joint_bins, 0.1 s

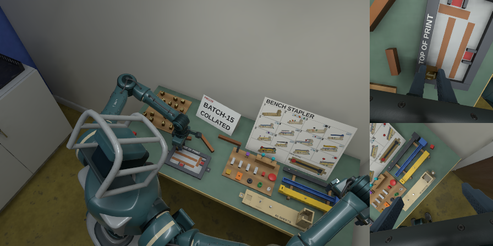R joints 125 55 -98 53 -89 102 -172, 530 -517 384, 29 -5 -96, -20 -98 -1, 110. L joints 96 39 -109 114 88 -74 8, 399 134 58, 1 0 -100, -92 -40 -1, 21. Torso joints 353. Base. Camera -37 -395 1203, 38 45 -81, 76 -65 1

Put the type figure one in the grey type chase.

128 128 128 128 128 128 128 255 126 127 127 127 126 130 129 0 128 128 128 128
